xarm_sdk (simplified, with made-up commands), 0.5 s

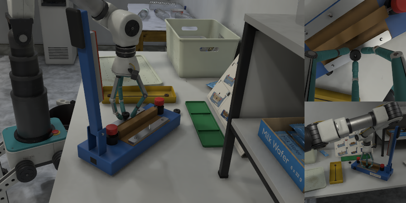R 205 -632 776, 0 0 -100, -80 60 0, 30, tips 0 -22 200, 19 11 200, -18 11 199. Base. Camera -184 -1440 1282, 46 76 -45, 87 -50 4
arm.set_servo_cartesian([204.6, -632.1, 776.5, -180.0, 0.4, -127.2])
arm.set_gripper_position(148)
arm.move_thumb(0.0, -21.7, 199.5)
arm.move_index(18.7, 10.9, 199.6)
arm.move_middle(-18.5, 11.0, 199.3)
base.move(0.0, 0.0, 0.0)

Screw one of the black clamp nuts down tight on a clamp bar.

arm.set_servo_cartesian([204.8, -631.6, 776.9, -179.8, 0.2, -100.4])
arm.set_gripper_position(149)
arm.move_thumb(0.0, -21.8, 199.5)
arm.move_index(18.4, 11.2, 199.7)
arm.move_middle(-18.2, 10.9, 199.2)
base.move(0.0, -0.1, 0.0)
